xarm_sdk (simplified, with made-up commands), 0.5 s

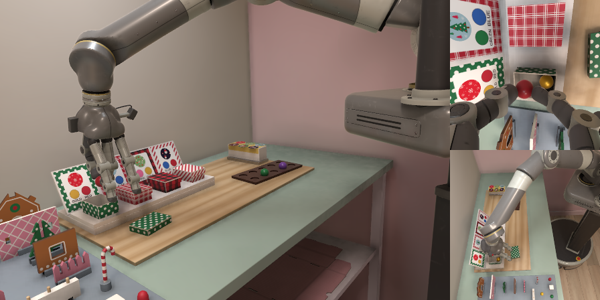R 384 677 126, 19 9 -98, -87 -45 -21, 17, tips 0 -22 176, 30 108 169, 0 19 178, -30 108 169. Base. Camera -497 637 371, 93 -29 -24, -31 -95 -5
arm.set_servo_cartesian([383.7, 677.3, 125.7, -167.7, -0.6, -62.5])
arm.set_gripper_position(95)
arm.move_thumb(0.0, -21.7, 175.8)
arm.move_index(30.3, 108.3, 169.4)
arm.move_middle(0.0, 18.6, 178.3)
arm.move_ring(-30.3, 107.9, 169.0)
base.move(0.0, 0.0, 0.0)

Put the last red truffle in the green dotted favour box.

arm.set_servo_cartesian([378.6, 692.7, 89.3, -166.8, 0.1, -59.1])
arm.set_gripper_position(12)
arm.move_thumb(0.0, -17.5, 175.2)
arm.move_index(30.3, 108.4, 168.7)
arm.move_middle(0.0, 12.2, 176.3)
arm.move_ring(-30.3, 108.0, 168.9)
